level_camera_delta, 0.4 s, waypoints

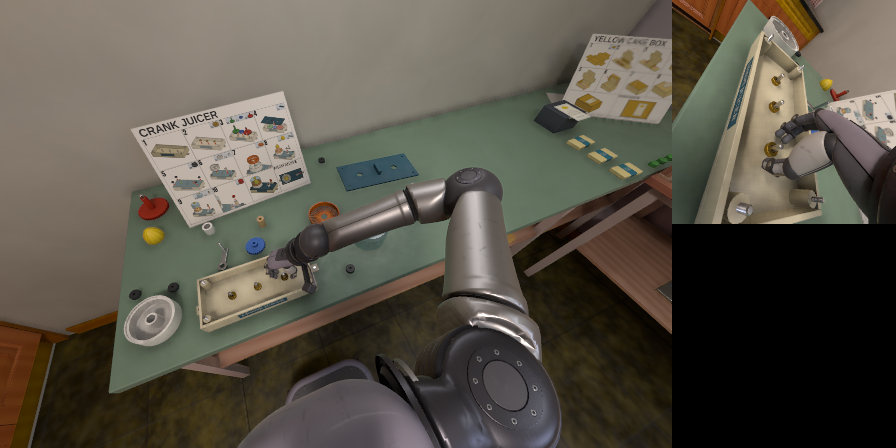R -139 601 257, 0 100 0, -99 0 14, 32, tips 13 17 105, 20 62 105, 5 62 105, -8 34 56. Base. Head -22 55. Camera 634, 0 82 57, 100 0 0

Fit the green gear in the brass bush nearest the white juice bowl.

R548450536500505500498t500500500i500499500m500499500r500500500 E500500
